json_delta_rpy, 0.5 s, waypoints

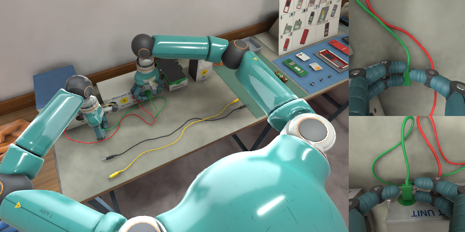R 558 -12 905, 1 1 -100, 10 99 1, 21, tips 0 -19 129, 12 18 130, -12 18 130. L 529 202 867, 0 -1 -100, -95 32 0, 4, tips 0 12 129, 12 -7 130, -12 -11 131. Base. Camera 48 191 1531, 49 -31 -82, -53 -85 0

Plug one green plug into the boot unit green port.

{"right": {"position": {"x": -21.0, "y": -27.6, "z": 34.7}, "rotation": {"roll": 0.0, "pitch": -0.1, "yaw": -5.0}, "thumb": {"thumb_x": 0.0, "thumb_y": 0.1, "thumb_z": 0.0}, "index": {"index_x": 0.0, "index_y": 0.5, "index_z": 0.6}, "middle": {"middle_x": 0.0, "middle_y": -0.3, "middle_z": -0.1}}, "left": {"position": {"x": -17.6, "y": -72.3, "z": 36.9}, "rotation": {"roll": -0.3, "pitch": 0.2, "yaw": -17.9}, "grip": 0.00, "thumb": {"thumb_x": 0.0, "thumb_y": -17.7, "thumb_z": -12.7}, "index": {"index_x": 0.0, "index_y": 13.2, "index_z": -9.2}, "middle": {"middle_x": 0.0, "middle_y": 17.2, "middle_z": -10.4}}}
